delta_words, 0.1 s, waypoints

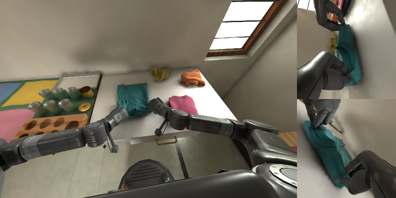R 22 513 351, -14 87 48, -69 -43 58, 0, tips 14 38 123, 22 50 126, 3 48 126, -13 47 122, -28 49 110. L -161 512 298, -31 76 57, -81 11 -58, 0, tips 15 -45 124, 22 -57 127, 4 -50 127, -13 -47 122, -28 -49 109. Base. Head -8 48. Camera 1380, 0 77 64, 100 -1 0

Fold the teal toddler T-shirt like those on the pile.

R right 0t507537479i496474486m503486492r500500500l500500500 L left 1 tipaway 0t506460474i497531485m502514491r500499500l500500500 B500500500 E498499
